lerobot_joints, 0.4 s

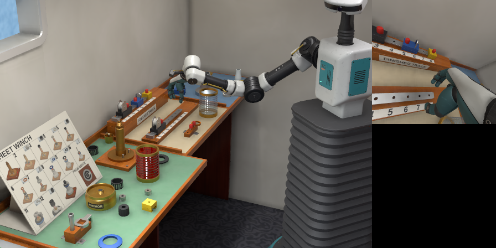R joints 38 30 75 -8 -96 60, 516 -550 110, 0 0 -100, 22 -97 0, 50, tips 15 14 124, 24 80 125, 6 79 125, -10 40 66, -22 39 60. Torso joints 364. Base. Camera 1461 1735 1113, -36 -83 -42, -92 40 0
{"j1.pos": 37.8, "j2.pos": 30.3, "j3.pos": 74.9, "j4.pos": -8.2, "j5.pos": -96.2, "j6.pos": 59.9, "grip.pos": 53, "thumb_x.pos": 14.9, "thumb_y.pos": 14.1, "thumb_z.pos": 124.4, "index_x.pos": 23.8, "index_y.pos": 79.8, "index_z.pos": 125.0, "middle_x.pos": 6.0, "middle_y.pos": 79.3, "middle_z.pos": 125.0, "ring_x.pos": -9.7, "ring_y.pos": 40.0, "ring_z.pos": 65.8, "little_x.pos": -21.7, "little_y.pos": 38.9, "little_z.pos": 59.6, "t1.pos": 363.8, "forward.pos": 0.0, "left.pos": 0.0, "turn_left.pos": 0.0}

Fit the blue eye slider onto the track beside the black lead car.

{"j1.pos": 38.0, "j2.pos": 30.1, "j3.pos": 74.6, "j4.pos": -8.4, "j5.pos": -96.2, "j6.pos": 59.9, "grip.pos": 53, "thumb_x.pos": 14.9, "thumb_y.pos": 13.7, "thumb_z.pos": 124.3, "index_x.pos": 23.9, "index_y.pos": 80.1, "index_z.pos": 125.2, "middle_x.pos": 6.0, "middle_y.pos": 79.0, "middle_z.pos": 125.2, "ring_x.pos": -9.7, "ring_y.pos": 40.5, "ring_z.pos": 65.4, "little_x.pos": -21.4, "little_y.pos": 38.9, "little_z.pos": 59.3, "t1.pos": 363.8, "forward.pos": -33.2, "left.pos": -53.0, "turn_left.pos": 4.0}
